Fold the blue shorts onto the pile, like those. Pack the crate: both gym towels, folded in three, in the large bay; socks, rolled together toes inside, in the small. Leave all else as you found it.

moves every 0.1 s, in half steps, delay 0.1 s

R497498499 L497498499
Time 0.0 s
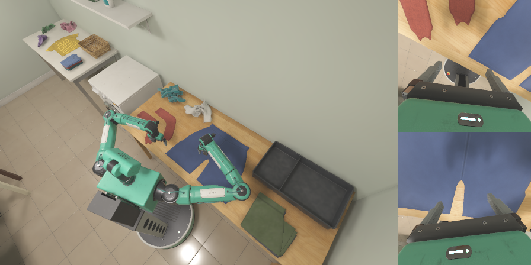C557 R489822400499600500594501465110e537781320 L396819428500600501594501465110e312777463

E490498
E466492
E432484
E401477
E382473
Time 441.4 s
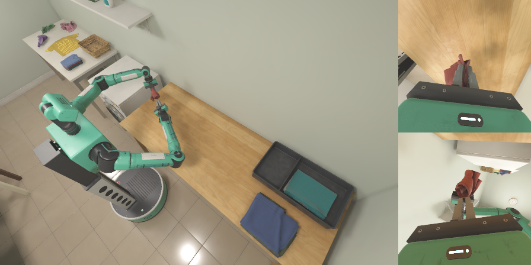C557 R388797517462508592415536462006e438786377 L375807548511596473593500538011e280756536

hold
hold
hold
R495496497
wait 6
R499498493
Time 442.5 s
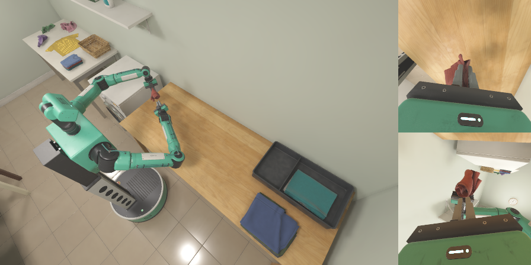C557 R388797517462508592415536462006e438787377 L375807548511596473593500538011e280756536

R507498483497502500500
R514498474493502498500
R523502463492504497500
R538502456490508495500
R553508445488512492500
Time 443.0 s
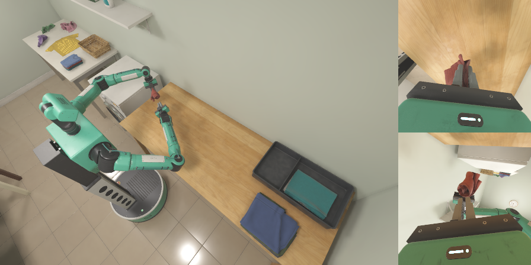C557 R392798512464512593414535462006e437790371 L375807548511596473593500538011e280756536

R569512436484516491500e491522430
R582516424482520489500e486522421
R600518411478526485500e482522414
R614516399476532482500e480516408
R620514388473536481500e478510409
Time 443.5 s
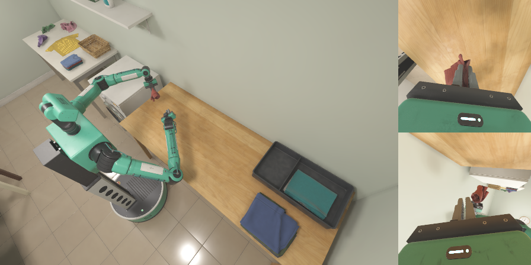C557 R413802494482530594412539471006e434797349 L375807548511596473593500538011e280757536

R625508379471540480500e477502411
R624500371473542479500e477496416
R618490368474544477500e478490421
R605482372476544476500e480486432
R592472378479544476500e484484442
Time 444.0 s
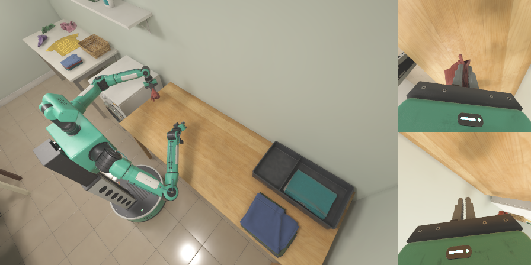C557 R447803460523552582414551493006e428796323 L375807548511596473593500538011e280757536

R578466388483540481500e487484452
R559466407485532484500e489486464 Le503494500
R544470426490526485500e492488475
R529476448494520490500e495494486
R513486472498510494500
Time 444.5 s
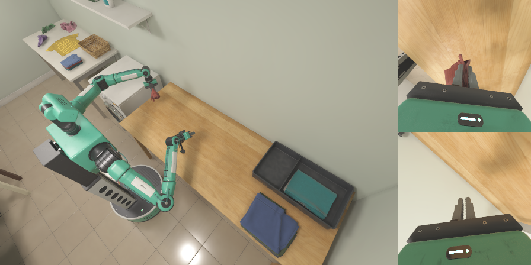C557 R467796432557555561425565511006e424790309 L375807548510596473593500538011e280756536

R503494492497504497500
hold
R497498500
hold
hold
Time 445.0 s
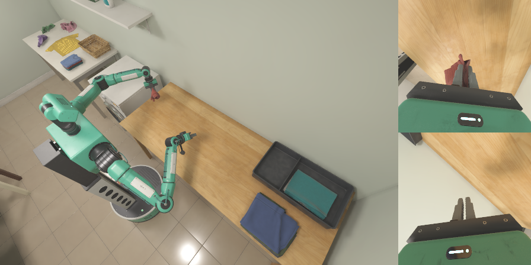C557 R469794429561555557427567513006e424790308 L375807548510596473593500538011e280756536

hold
R497498500500500500513 L501498480501510499500
R497498500500500500525 L505498461503520500500
L507498454503522500500
R499498499500500500516 L507498454500522500500
L506498455500524500500
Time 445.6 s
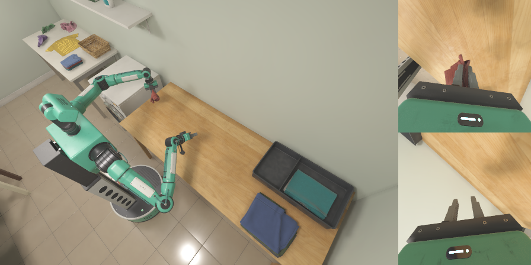C557 R469794429561555557427567513031e424790308 L377807541508596474596500527011e281756536

R497498500500500500512 L506498455503524500500
L506498455503524500500
R496498498500500500512 L507498454500524500500
L507498454500524500500
R499498499500500500513 L506498455503524500500
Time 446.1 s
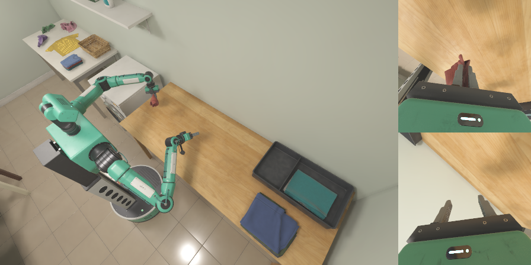C557 R469794429561555557427567513067e424790308 L379807529502597474600500505010e285757535

L506498455503524500500e526496493
L507498459500522500500e523494493
L502498475500514500500
L498498491
hold
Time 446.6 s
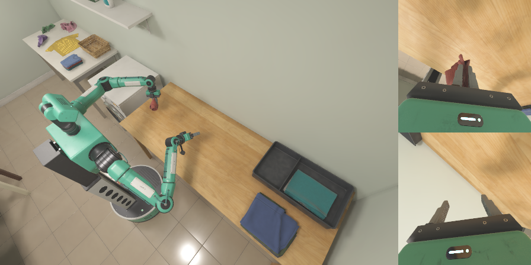C557 R469794429561555557427567513080e424790308 L381807518496597476599500486010e290756533

hold
hold
hold
R497498500
L496498501
hold
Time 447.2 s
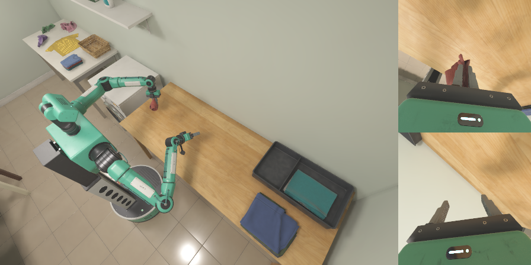C557 R469794429561555557427567513080e424790308 L381807518496597476599500486010e290756533

hold
R497498500
hold
B501499500
B502495499
B504490497
B507485496
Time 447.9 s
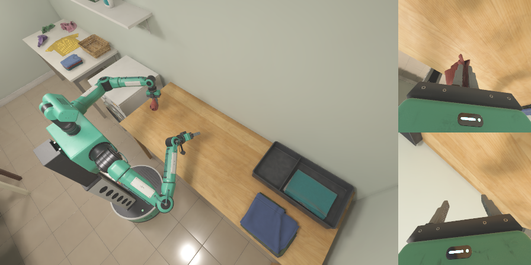C557 R470794429561555556427567513080e425790308 L382807518496597476599500486010e291756533

B510479495
R501500499 B512474493
B515469491
B517465490
B518460490
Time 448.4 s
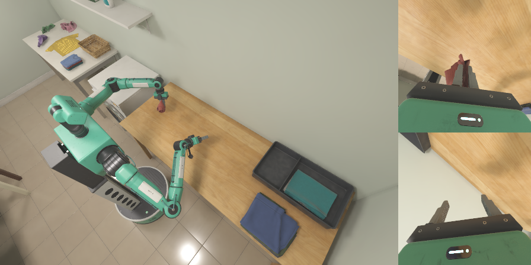C557 R486794419563555555428567515080e436790301 L401807511496597476599500483010e308756529

B520456489
B522452487
B524448486
B525445485
B526443484
